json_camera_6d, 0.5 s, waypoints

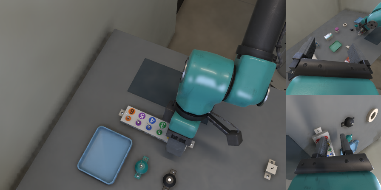R 79 106 619, -18 75 64, -39 54 -74, 39. L 443 39 351, -83 55 9, -32 -60 73, 94. Camera 656, -6 -39 -92
{"right": {"position": [0.079, 0.106, 0.619], "rotation": [0.902, 0.382, -0.200, -0.394, 0.542, -0.742], "gripper": 0.039}, "left": {"position": [0.443, 0.039, 0.351], "rotation": [-0.454, -0.581, -0.675, -0.321, -0.600, 0.733], "gripper": 0.094}}

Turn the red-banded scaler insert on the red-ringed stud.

{"right": {"position": [0.105, 0.110, 0.616], "rotation": [0.907, 0.364, -0.211, -0.386, 0.521, -0.761], "gripper": 0.036}, "left": {"position": [0.443, 0.040, 0.351], "rotation": [-0.454, -0.582, -0.675, -0.320, -0.601, 0.733], "gripper": 0.094}}
